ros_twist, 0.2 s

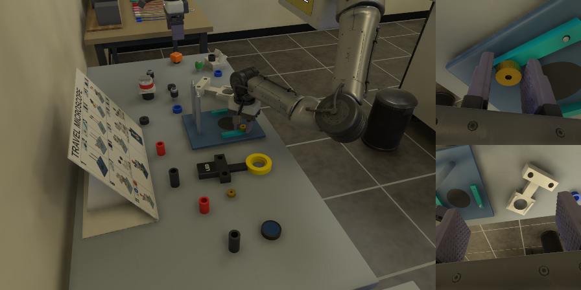R 488 -84 296, 0 0 -100, 0 -100 0, 94. L 326 186 46, 0 0 -100, 73 -68 0, 32. Base. Camera 645 1016 694, -21 -74 -64, -96 27 -1

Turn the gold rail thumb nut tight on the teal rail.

right_twist: {linear: {x: 0.000, y: 0.000, z: 0.000}, angular: {x: 0.00, y: 0.00, z: 0.00}}
right_gripper: {position: 0.094}
left_twist: {linear: {x: 0.000, y: -0.001, z: 0.000}, angular: {x: 0.00, y: 0.00, z: 1.87}}
left_gripper: {position: 0.032}
cmd_vel: {linear: {x: 0.000, y: 0.000}, angular: {z: 0.00}}
